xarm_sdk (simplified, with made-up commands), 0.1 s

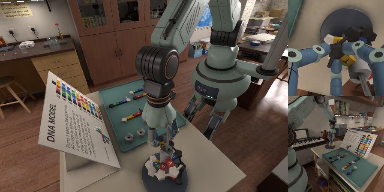R 549 105 143, 1 6 -100, 25 97 6, 18, tips 0 -17 146, 16 9 146, -13 8 146. Base. Camera 754 290 520, -51 -62 -60, -75 66 -5
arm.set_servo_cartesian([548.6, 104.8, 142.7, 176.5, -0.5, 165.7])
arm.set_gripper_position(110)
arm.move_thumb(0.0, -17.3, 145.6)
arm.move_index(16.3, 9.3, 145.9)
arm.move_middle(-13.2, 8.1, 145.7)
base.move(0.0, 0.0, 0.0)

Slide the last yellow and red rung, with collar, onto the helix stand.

arm.set_servo_cartesian([548.7, 104.9, 143.0, 176.4, -0.5, 165.7])
arm.set_gripper_position(21)
arm.move_thumb(0.0, -15.3, 144.6)
arm.move_index(11.3, 6.3, 143.8)
arm.move_middle(-10.2, 7.1, 144.7)
base.move(0.1, 0.0, 0.0)
